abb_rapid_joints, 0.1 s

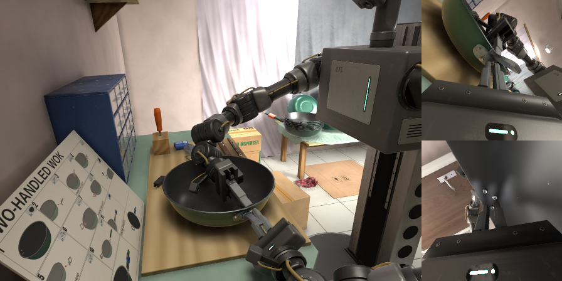R joints 71 -5 -79 49 -44 39 -39, 536 217 88, -32 91 -28, -8 -32 -94, 12. L joints 56 58 -93 86 19 58 -67, 522 246 76, 13 -99 8, -72 -4 69, 7. Torso joints 596. Base. Camera 695 733 475, -14 -92 -36, -98 17 -5
T_ROB_R: MoveAbsJ [71.0,-5.3,-79.2,49.4,-44.1,39.5,-39.0], vmax, fine, tool0;
T_ROB_R: g_MoveTo 12.3;
T_ROB_L: MoveAbsJ [55.7,58.4,-93.0,86.1,18.7,57.8,-67.2], vmax, fine, tool0;
T_ROB_L: g_MoveTo 6.8;
Set_torso [595.9];
Set_base [0.0,0.0,0.0];

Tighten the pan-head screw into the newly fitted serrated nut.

T_ROB_R: MoveAbsJ [70.9,-5.3,-79.2,49.4,-44.0,39.4,-39.2], vmax, fine, tool0;
T_ROB_R: g_MoveTo 22.3;
T_ROB_L: MoveAbsJ [55.7,58.4,-93.1,86.2,18.6,57.8,-67.2], vmax, fine, tool0;
T_ROB_L: g_MoveTo 0.0;
